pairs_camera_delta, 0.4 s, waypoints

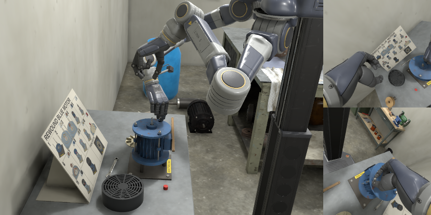R -7 40 1533, -6 90 43, 49 40 -78, 1, tips 15 36 125, 16 60 125, 7 44 71, -10 40 63, -22 40 56. L -43 -107 1216, -8 90 42, 98 15 -14, 26, tips 15 -27 124, 24 -67 125, 7 -67 125, -10 -40 66, -21 -39 59. Base. Camera 898, 5 -90 -43

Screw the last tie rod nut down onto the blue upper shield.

R: position x=+0 y=+0 z=+0 grip=-1 thumb thumb_x=-12 thumb_y=+2 thumb_z=+0 index index_x=+10 index_y=-2 index_z=+0 middle middle_x=+0 middle_y=+0 middle_z=+0 ring ring_x=+0 ring_y=+0 ring_z=+0 little little_x=+0 little_y=+0 little_z=-1 | L: position x=+0 y=+0 z=+0 rotation rx=+0.0 ry=+0.1 rz=+0.1 grip=+1 index index_x=+0 index_y=+0 index_z=-1 middle middle_x=+0 middle_y=+0 middle_z=+0 ring ring_x=+0 ring_y=+0 ring_z=+0 little little_x=+0 little_y=+0 little_z=+0 | base forward=+0 left=+0 turn_left=+0.0
